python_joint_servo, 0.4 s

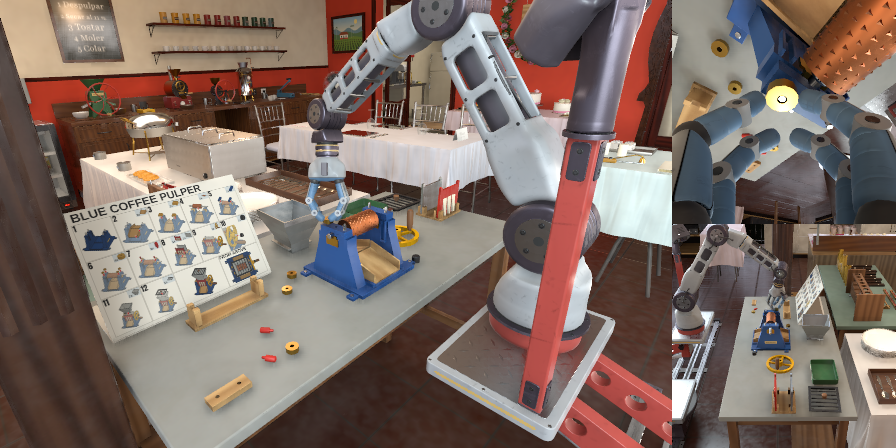R joints -1 26 102 13 61 136, 799 64 187, -16 20 -97, -79 -62 0, 26, tips 18 -22 147, 18 20 147, -18 12 144, -18 -12 145. Torso joints 369. Base. Camera 107 699 550, 67 -64 -38, -70 -71 -3
arm.servo_j([-0.025, 0.456, 1.784, 0.235, 1.071, 2.372])
arm.gripper.move(0.026)
arm.move_thumb(0.018, -0.022, 0.147)
arm.move_index(0.018, 0.020, 0.147)
arm.move_middle(-0.018, 0.012, 0.144)
arm.move_ring(-0.018, -0.012, 0.145)
torso.move(0.369)
base.move(0.000, 0.000, 0.000)

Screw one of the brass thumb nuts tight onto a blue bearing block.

arm.servo_j([-0.100, 0.493, 1.712, 0.001, 1.194, 1.575])
arm.gripper.move(0.032)
arm.move_thumb(0.018, -0.024, 0.147)
arm.move_index(0.018, 0.024, 0.147)
arm.move_middle(-0.018, 0.022, 0.146)
arm.move_ring(-0.018, -0.023, 0.147)
